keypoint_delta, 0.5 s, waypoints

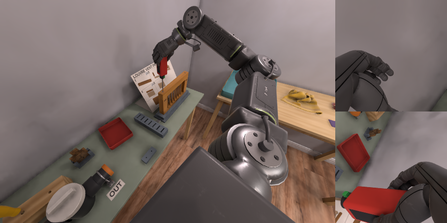R -27 236 542, -30 83 46, -80 4 -60, 36, tips 13 13 106, 17 61 105, 3 61 105, -11 61 102, -23 60 92. L -573 224 12, -9 99 11, 62 14 -77, 63, tips 13 -2 104, 18 -77 105, 4 -77 105, -11 -77 102, -23 -76 91. Base. Head -44 47. Camera 1438, 0 74 68, 100 0 0

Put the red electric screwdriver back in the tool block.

R504496501480499490506498504t502545484i500476491m501487496r500496499l500499500 L500500500t501501500i500500500m500500500r500500500l500498499 B500500500
